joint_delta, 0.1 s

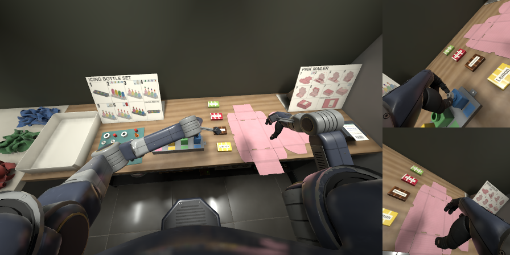R joints 97 49 -77 116 43 -81 19, 410 -402 217, 0 0 -100, 97 -26 0, 68, tips 15 5 125, 24 88 125, 6 89 125, -10 41 66, -21 39 60. L joints 9 48 -78 90 17 -79 58, 475 -66 131, 0 0 -100, -96 26 0, 4, tips 15 -34 124, 16 -60 125, 6 -45 63, -10 -43 56, -22 -42 51. Torso joints 721. Base. Camera 105 -7 712, 57 -4 -82, -7 -100 0

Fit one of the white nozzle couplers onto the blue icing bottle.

R500500500500500500500499t500500500i500500500m500500500r500500500l500500500 L509507508517510485491508t500507500i499493500m500500502r500502503l501501501 B500500500
